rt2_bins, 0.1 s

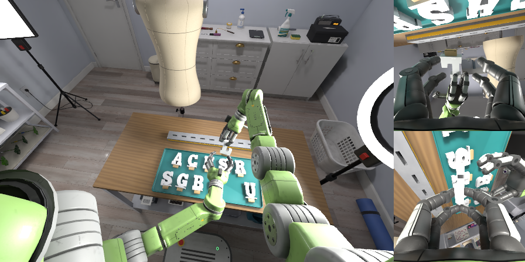R 573 -67 170, -29 34 -89, -94 8 34, 9, tips 18 -11 145, 18 14 146, -18 5 143, -18 -5 143. L 493 -56 129, 96 -9 -25, 13 98 15, 70, tips 18 42 147, 18 -44 147, -18 -35 146, -18 35 146. Base. Camera 108 9 838, 60 8 -79, 14 -99 0

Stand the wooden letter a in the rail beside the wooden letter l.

0 136 129 127 125 120 130 255 128 128 128 128 128 128 128 128 128 128 128 128 126 144 125 128 142 130 125 128 128 128 128 128 128 128 128 128 128 128 128 128 128 128
